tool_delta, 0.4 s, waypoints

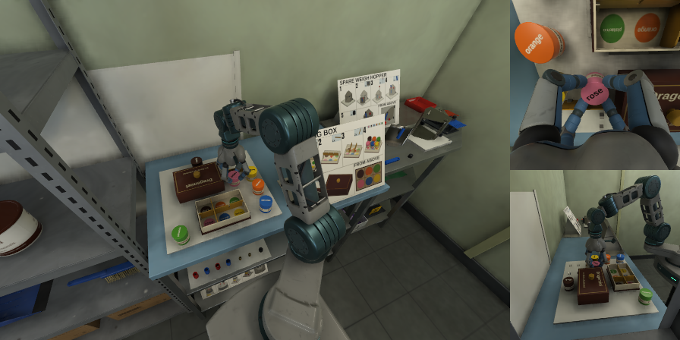R -85 614 577, 0 100 0, -91 0 41, 43, tips 0 -31 157, 31 0 157, 0 30 157, -31 0 157. Base. Camera 673, 0 71 70, 100 -1 0

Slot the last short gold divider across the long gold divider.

R506490494500500500485t500510496i482500492m500482492r518500492 B500500500
